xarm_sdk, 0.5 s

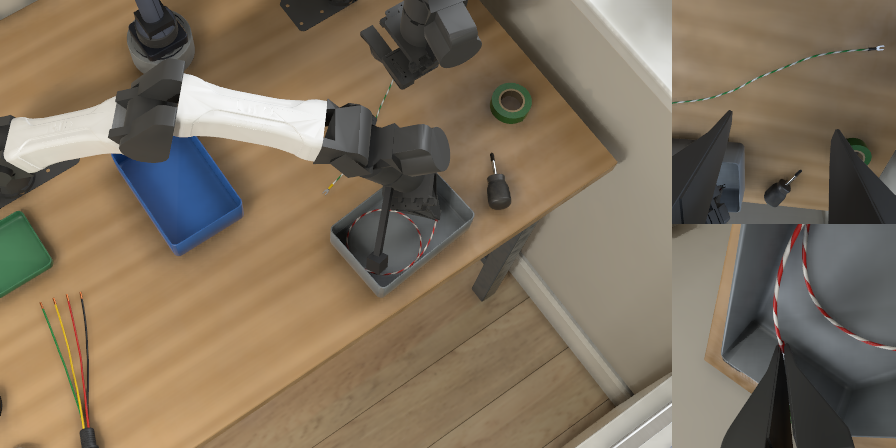R 475 177 40, 20 55 -81, -65 -54 -53, 3. L 258 256 154, -1 1 -100, 3 100 1, 75. Camera 804 -259 1373, -28 22 -94, 57 82 2
right.set_servo_cartesian([474.8, 177.1, 40.1, -146.9, 14.1, -41.1])
right.set_gripper_position(33)
left.set_servo_cartesian([258.2, 256.4, 154.0, 179.7, -0.5, 178.4])
left.set_gripper_position(850)

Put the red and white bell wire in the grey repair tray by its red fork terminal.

right.set_servo_cartesian([483.9, 182.9, 17.8, -145.5, 8.4, -35.4])
right.set_gripper_position(0)
left.set_servo_cartesian([258.3, 256.2, 154.1, 179.7, -0.5, 178.4])
